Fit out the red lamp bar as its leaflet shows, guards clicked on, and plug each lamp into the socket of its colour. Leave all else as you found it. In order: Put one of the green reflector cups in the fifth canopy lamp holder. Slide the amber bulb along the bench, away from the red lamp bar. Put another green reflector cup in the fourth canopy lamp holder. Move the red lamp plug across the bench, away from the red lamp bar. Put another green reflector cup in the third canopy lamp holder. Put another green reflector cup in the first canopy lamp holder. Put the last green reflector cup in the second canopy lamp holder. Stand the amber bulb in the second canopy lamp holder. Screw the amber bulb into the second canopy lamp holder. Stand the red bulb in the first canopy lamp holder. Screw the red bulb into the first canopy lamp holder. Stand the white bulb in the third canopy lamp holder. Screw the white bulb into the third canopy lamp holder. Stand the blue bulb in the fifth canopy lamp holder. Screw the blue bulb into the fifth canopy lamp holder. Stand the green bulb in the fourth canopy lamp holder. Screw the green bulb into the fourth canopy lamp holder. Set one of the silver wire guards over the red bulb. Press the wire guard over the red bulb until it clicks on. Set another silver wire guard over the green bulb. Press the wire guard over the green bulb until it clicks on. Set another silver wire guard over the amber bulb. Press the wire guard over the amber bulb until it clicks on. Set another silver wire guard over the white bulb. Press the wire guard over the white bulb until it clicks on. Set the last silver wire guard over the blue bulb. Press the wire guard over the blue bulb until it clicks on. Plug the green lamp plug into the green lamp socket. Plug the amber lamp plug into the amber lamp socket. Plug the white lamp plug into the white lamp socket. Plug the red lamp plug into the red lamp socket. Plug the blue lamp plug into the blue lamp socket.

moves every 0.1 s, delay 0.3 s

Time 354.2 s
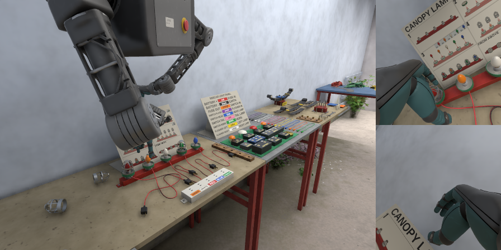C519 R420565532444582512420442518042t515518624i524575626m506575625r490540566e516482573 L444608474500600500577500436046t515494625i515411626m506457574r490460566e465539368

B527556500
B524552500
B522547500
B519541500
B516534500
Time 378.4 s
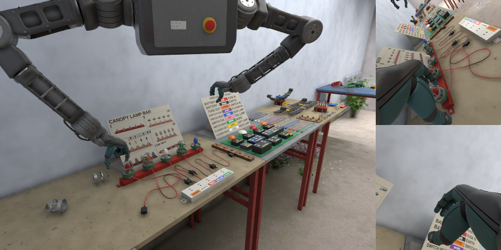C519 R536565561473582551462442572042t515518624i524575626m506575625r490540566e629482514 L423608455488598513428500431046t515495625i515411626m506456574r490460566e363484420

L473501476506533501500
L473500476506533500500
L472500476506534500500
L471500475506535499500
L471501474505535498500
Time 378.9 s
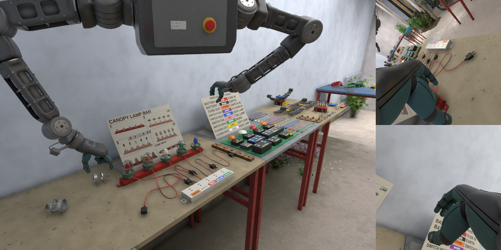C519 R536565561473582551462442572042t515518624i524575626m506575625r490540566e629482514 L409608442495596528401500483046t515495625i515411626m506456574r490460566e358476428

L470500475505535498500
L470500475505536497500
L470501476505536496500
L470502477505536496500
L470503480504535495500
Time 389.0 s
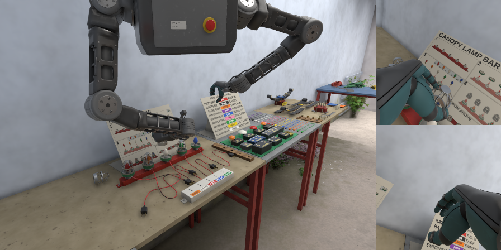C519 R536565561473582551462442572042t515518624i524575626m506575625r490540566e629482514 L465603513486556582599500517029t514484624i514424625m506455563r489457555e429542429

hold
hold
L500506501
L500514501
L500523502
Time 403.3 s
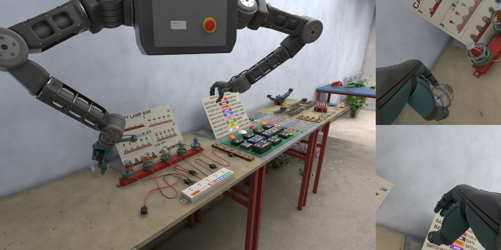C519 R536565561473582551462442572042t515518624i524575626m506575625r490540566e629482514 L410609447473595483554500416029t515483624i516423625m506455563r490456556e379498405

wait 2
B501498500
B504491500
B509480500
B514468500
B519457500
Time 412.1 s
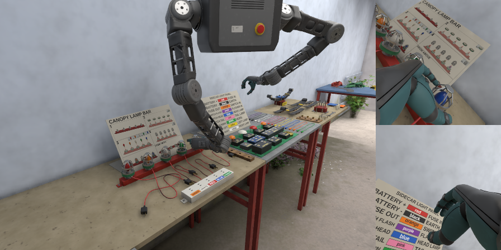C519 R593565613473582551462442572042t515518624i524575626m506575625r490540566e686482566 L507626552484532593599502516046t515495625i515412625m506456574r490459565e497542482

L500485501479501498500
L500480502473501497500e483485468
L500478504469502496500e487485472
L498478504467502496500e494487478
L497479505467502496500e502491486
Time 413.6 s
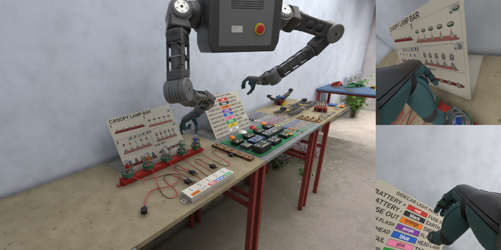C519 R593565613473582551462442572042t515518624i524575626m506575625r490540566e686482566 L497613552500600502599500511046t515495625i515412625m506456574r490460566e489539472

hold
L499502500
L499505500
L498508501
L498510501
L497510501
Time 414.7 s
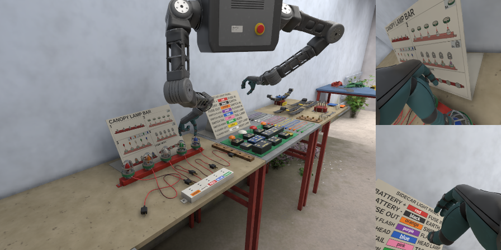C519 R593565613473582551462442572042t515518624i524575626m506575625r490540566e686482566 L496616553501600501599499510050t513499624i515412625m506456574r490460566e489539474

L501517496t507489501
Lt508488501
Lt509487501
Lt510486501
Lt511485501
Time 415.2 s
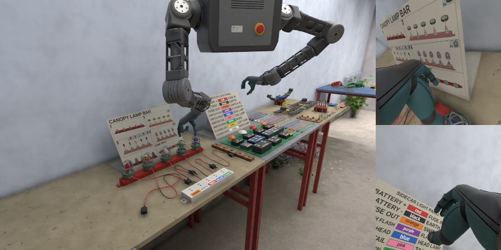C519 R593565613473582551462442572042t515518624i524575626m506575625r490540566e686482566 L495617554506600502599494510052t510501623i515412625m506456574r490460566e488539473

L500515495t507483501i500512500
L500512496t505485501
L500508496t504485501i500511500
L500502496i500505500
L501496495499502507500
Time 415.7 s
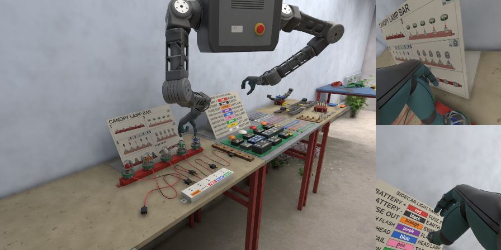C519 R593565613473582551462442572042t515518624i524575626m506575625r490540566e686482566 L495617554507600502599493510047t511499624i515418626m506456574r490460566e488539473

L502491493501506505500t503497501
L505487490503512504500t501496500i500506499r500500499
L510487487504518502500t501491499i501513497m500500497r500500497
L514490483505524501500t500497500i500499500m500500501r500500501e469484480
L516494479507529499500t500495500m500500501r500500501e460480480
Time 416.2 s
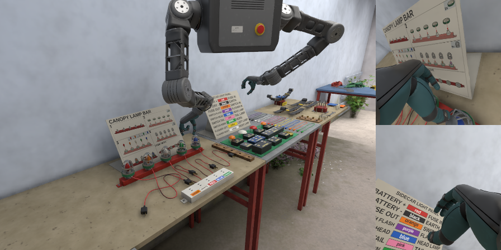C519 R593565613473582551462442572042t515518624i524575626m506575625r490540566e686482566 L496614551502600502600498505034t515490625i515426626m506456574r490460566e488539472

L517496476508532498500t500497500
L518497476508533496500
L518498477507533495500t500497500
L518498477506534495500
L518498477506534494500
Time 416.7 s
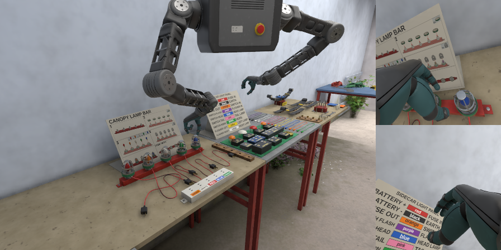C519 R593565613473582551462442572042t515518624i524575626m506575625r490540566e686482566 L504610543505599511591500459027t515483624i515426625m506456574r490460566e472530462

L517497478506533493500
L514498478505533492500
L512498477504534492500
L509501477503534492500
L507504478502533492500
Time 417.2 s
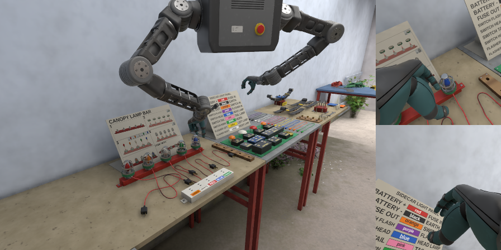C519 R593565613473582551462442572042t515518624i524575626m506575625r490540566e686482566 L513609532522597514553500415025t515481625i515426625m506456574r490460566e451518460

L505510480501533491500
L504516483500534491500
L503522487499534491500
L504528490498534492500
L505532493497533492500
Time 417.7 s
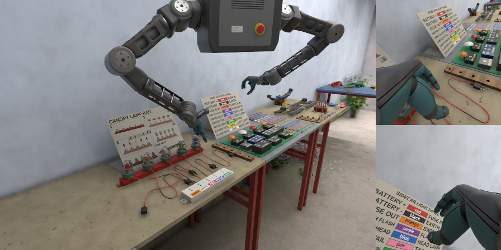C519 R593565613473582551462442572042t515518624i524575626m506575625r490540566e686482566 L518611520539592499497500400025t515481625i515426625m506456574r490460566e436509467

L506534495496532493500
L505532497496529494500
L504527498496525495500
L504520498497519496500
L503514498498513497500
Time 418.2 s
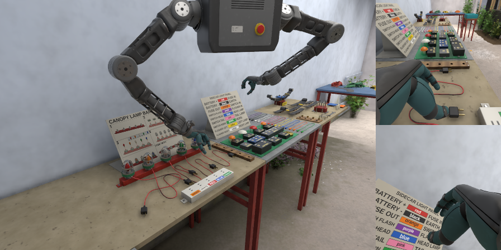C519 R593565613473582551462442572042t515518624i524575626m506575625r490540566e686482566 L521625514542586471443500418025t515481625i515426625m506456574r490460566e435516477

L501508500499508499500
hold
hold
hold
L503503498
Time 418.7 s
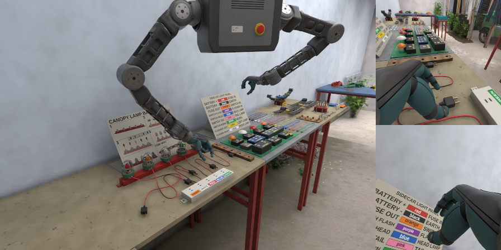C519 R593565613473582551462442572042t515518624i524575626m506575625r490540566e686482566 L522633513537582457424500435025t515481625i515426625m506456574r490460566e439525486

L506507497
L509513494
L509517493500500501500
L508518493
L506516495
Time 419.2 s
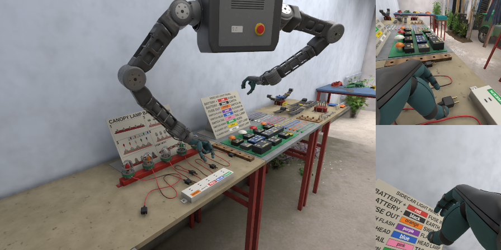C519 R593565613473582551462442572042t515518624i524575626m506575625r490540566e686482566 L523635512537582457424500435025t515481625i515426625m506456574r490460566e441526486

L503512497501500500500
L502508498
hold
hold
hold
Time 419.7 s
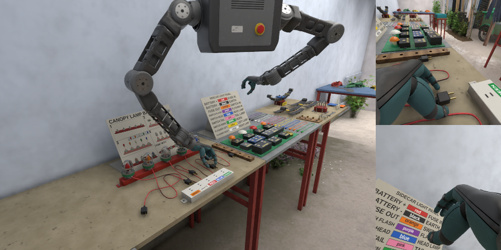C519 R593565613473582551462442572042t515518624i524575626m506575625r490540566e686482566 L526643509536583457424500435025t515481625i515426625m506456574r490460566e447531485

hold
L499501500t500494500i500506500
L498501500t500488500i500512500
Lt499488500i500512500
L500500500t500497499i500503499
Lt500492498i501508498m500500498r500500499
Lt501485495i502515495m500500497r500500497
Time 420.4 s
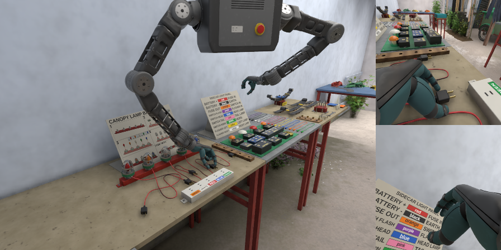C519 R593565613473582551462442572042t515518624i524575626m506575625r490540566e686482566 L526643509536583457424500435018t516477625i515431626m506456574r490460566e448531485

Lt500489497i501510497
Lt501492498i501507498m500500497r500500497
Lm500500497r500500497
L500498500m500500497
L500496500m500500497r500500497
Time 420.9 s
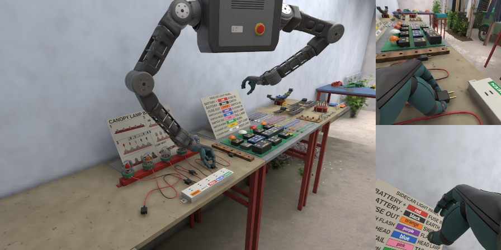C519 R593565613473582551462442572042t515518624i524575626m506575625r490540566e686482566 L526643509536583458424500435009t515471624i515437625m507456572r490460564e448531485

L500493500
L500488500m500500497r500499497
L501484499501502501500e484490506
L501481497503504503500m500500497r500499498
L502480496506508505500
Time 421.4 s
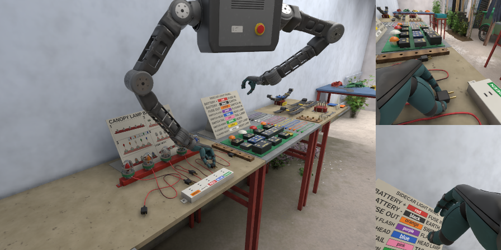C519 R593565613473582551462442572042t515518624i524575626m506575625r490540566e686482566 L526642509536583458424500435010t515471624i516436625m507456568r490460559e447530484

L504481493509511506500m500499498r500499498
L506483491513515506500e494492491
L508486488517519507500e503494475
L508489484521522509500e508494470
L506491485524523508500e507493473
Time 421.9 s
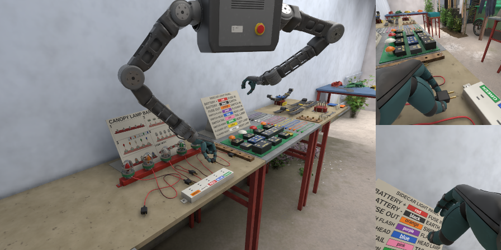C519 R593565613473582551462442572042t515518624i524575626m506575625r490540566e686482566 L527633508527588461418500443010t515471624i516436625m507456564r490458557e438525489

L505493484525524506500e506493476
L505495482526525504500e505493480
L506495481526525502500e503493484
L506496481526525500500e500493489
L505498481526525498500
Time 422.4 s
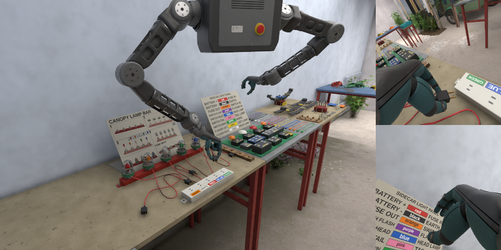C519 R593565613473582551462442572042t515518624i524575626m506575625r490540566e686482566 L529628502505599489403502477010t515471624i516436625m507455563r490458556e441522476

L504499481525525495500
L503500480524525493500
L502501482524524491500i501508498m500500499r500499500
L502502482523524489500t501491498i501509498
L502503483521524487500t501492498i501507498
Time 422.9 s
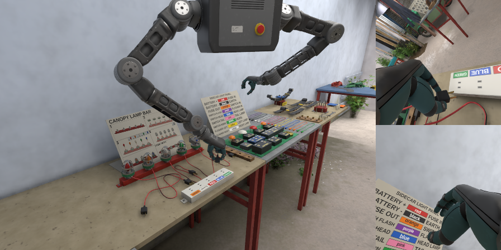C519 R593565613473582551462442572042t515518624i524575626m506575625r490540566e686482566 L533626494510595531402503522010t515471624i516436625m507455563r490458556e441519472

L501504486519523487500t500491498i501509498
L501505488515520488500t500492498i501508498
L501504490511516489500
L501503494507511492500
L500502497504507495500
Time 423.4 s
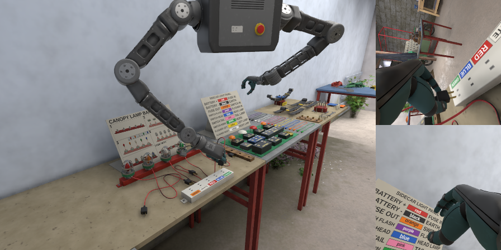C519 R593565613473582551462442572042t515518624i524575626m506575625r490540566e686482566 L535626486544572553421503561010t516471624i515436625m507455562r490457555e438521480

L500501498502503498500
hold
hold
hold
hold
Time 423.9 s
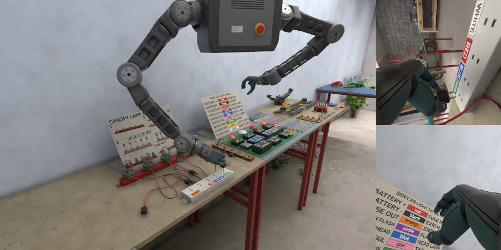C519 R593565613473582551462442572042t515518624i524575626m506575625r490540566e686482566 L536627483562559552434503575010t515471624i515436625m507455562r490457556e439525487

hold
L500501501
L501502502501501500500
L501504504501502500500
L500505505501503500500
L499505505501503500500
L500504504501502500500
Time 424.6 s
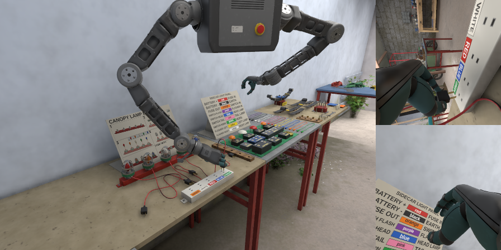C519 R593565613473582551462442572042t515518624i524575626m506575625r490540566e686482566 L536627483562559552434503575010t515471624i515436625m507455562r490457556e439525487

hold
hold
hold
hold
hold
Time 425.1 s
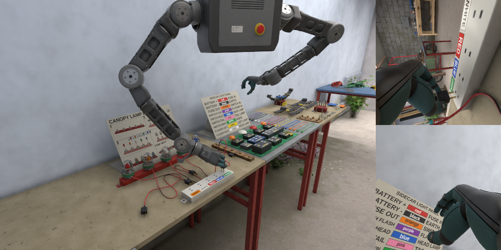C519 R593565613473582551462442572042t515518624i524575626m506575625r490540566e686482566 L537629485564558551437502577010t515471624i515436625m507455562r490457556e440527489

L499501500501500500500
L499503500501500499500
L499506499501500499500
L500507499
L500506499
L499504500
Li501509497
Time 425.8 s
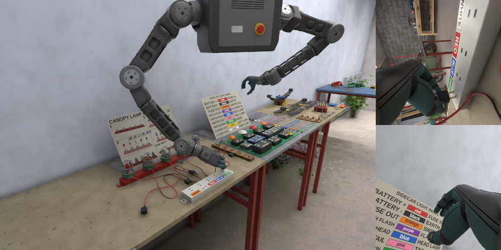C519 R593565613473582551462442572042t515518624i524575626m506575625r490540566e686482566 L536631485564557552437501577010t515471624i515436625m507455562r490457556e441527489

Lt502490498i502511497
Lt502488497i502513496
Lt503486496i503515495
Lt503484495i503517494
L500501501499500502500t504475491i505526489m500500501r500500501
L500501501497500504500t504470488i505530486
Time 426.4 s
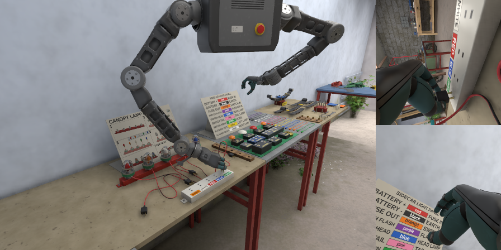C519 R593565613473582551462442572042t515518624i524575626m506575625r490540566e686482566 L536632485564557552437502577010t514470624i515436625m507455562r490457556e442528489

L501500501492500509500t505469487i506531485
L502499502487500515500
L503498503483500519500m500500499r500500499
L503498503481500522500
L502498502479501524500
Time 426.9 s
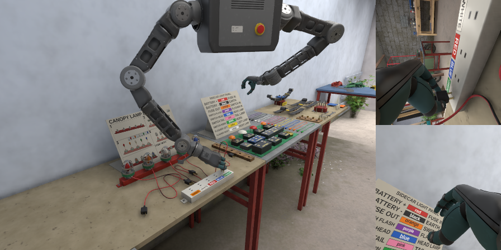C519 R593565613473582551462442572042t515518624i524575626m506575625r490540566e686482566 L537632485561562549436502577008t514469624i516437625m507455563r490457556e441527491

L501499501478501525500
L499499501479501524500e534507578
L498500500480501523500e537504563
L499500500483501519500t505468486i506532485
L500501500488501513500e526501531
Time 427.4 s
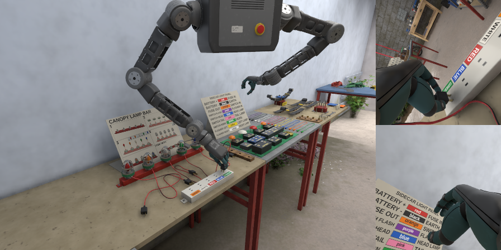C519 R593565613473582551462442572042t515518624i524575626m506575625r490540566e686482566 L538632486533591525435503576008t514469624i515437625m507455562r490457555e443531520

L499501499493500508500
hold
L498500499
hold
hold
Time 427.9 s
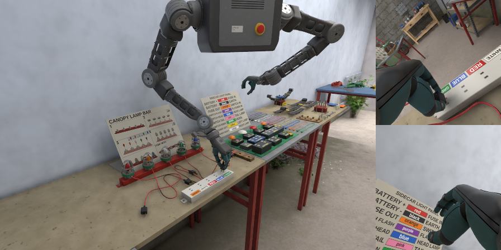C519 R594565613473582551462442572042t515518624i524575626m506575625r490540566e686482566 L538632486508600502434504575008t513469624i515437625m507455562r490457555e456532540

hold
hold
hold
hold
hold
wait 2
